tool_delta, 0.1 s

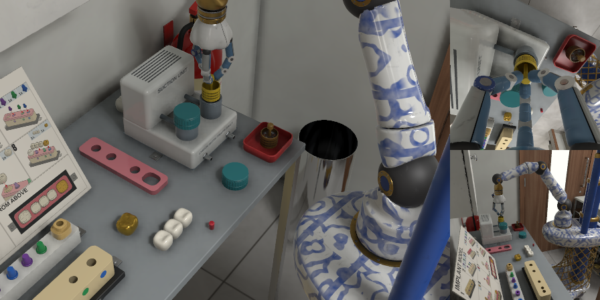R -6 852 1138, 0 100 0, 72 0 -69, 9, tips 0 -12 146, 12 7 146, -11 6 146. Base. Camera 1024, 2 69 72, 100 -3 0

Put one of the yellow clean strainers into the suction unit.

R500500505500500500491t500510495i486493492m513492492 B500500500
